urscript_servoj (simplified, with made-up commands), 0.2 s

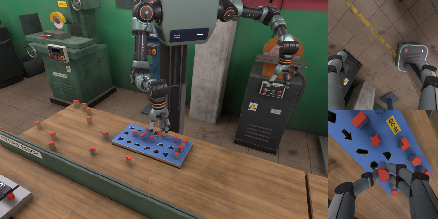R joints 9 10 100 12 -109 -99, 461 -282 112, 0 2 -100, -19 98 2, 10, tips 0 -14 145, 12 12 146, -12 12 146. L joints -23 84 112 -104 71 -66, 369 466 190, 0 0 -100, 0 -100 0, 126, tips 0 75 145, 12 -74 147, -12 -74 147. Torso joints 909. Base. Camera 1202 -515 730, -80 28 -53, 32 95 0
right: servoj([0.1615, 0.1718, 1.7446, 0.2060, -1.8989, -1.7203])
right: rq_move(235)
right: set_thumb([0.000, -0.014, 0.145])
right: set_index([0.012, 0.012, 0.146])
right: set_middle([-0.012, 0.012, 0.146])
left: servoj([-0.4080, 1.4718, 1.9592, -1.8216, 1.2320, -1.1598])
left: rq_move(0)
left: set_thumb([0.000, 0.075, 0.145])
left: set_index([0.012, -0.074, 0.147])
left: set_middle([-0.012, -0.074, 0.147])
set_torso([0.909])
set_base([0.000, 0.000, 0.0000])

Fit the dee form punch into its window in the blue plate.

right: servoj([0.2078, 0.0408, 1.6891, 0.0670, -1.9037, -2.1395])
right: rq_move(255)
right: set_thumb([0.000, -0.005, 0.141])
right: set_index([0.012, 0.005, 0.144])
right: set_middle([-0.012, 0.005, 0.143])
left: servoj([-0.4085, 1.4723, 1.9589, -1.8206, 1.2311, -1.1602])
